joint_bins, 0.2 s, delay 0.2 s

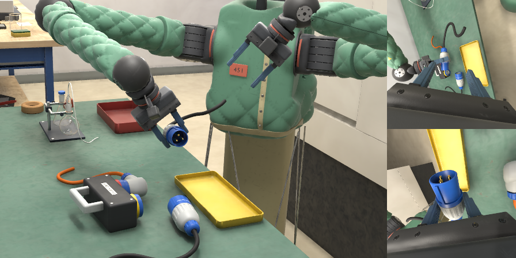R joints 109 37 -109 95 -41 76 7, 749 -69 157, -40 41 -82, 53 -63 -57, 48. L joints 104 52 -81 118 -66 65 -106, 661 78 320, 12 -61 -79, -5 79 -61, 70. Torso joints 571. Camera 2065 370 651, -91 -27 -32, -30 95 4

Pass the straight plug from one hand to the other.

120 132 139 127 146 121 126 90 119 132 133 130 128 109 126 162 128
